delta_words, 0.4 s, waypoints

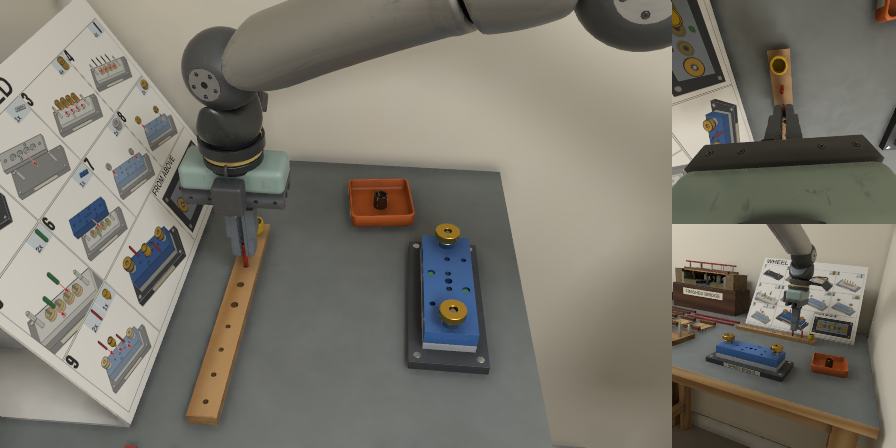R -108 484 540, 0 100 0, 100 0 -10, 5. Base. Camera 532, 0 64 77, 100 0 0

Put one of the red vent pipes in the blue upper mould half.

R right 53 up 44 near 21 close 5 B500500500
